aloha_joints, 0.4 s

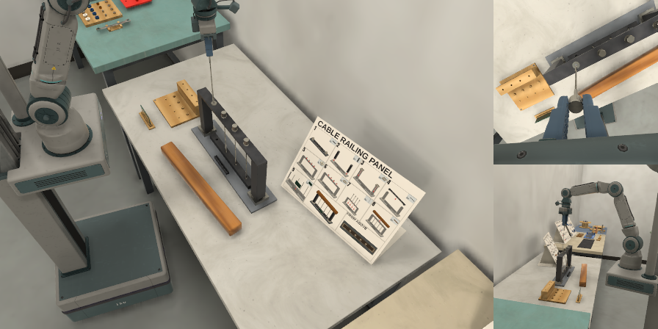R joints 9 20 14 84 -5 76 -166, 574 9 450, 1 0 -100, -15 -99 -1, 16. Torso joints 604. Base. Camera 350 -1079 1220, 19 60 -77, 95 -31 0
[0.165, 0.349, 0.242, 1.468, -0.081, 1.327, -2.905, 0.15, 0.604, 0.000, 0.000, 0.000]

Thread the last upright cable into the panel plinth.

[0.165, 0.353, 0.242, 1.486, -0.082, 1.305, -2.903, 0.07, 0.604, 0.000, 0.000, 0.000]
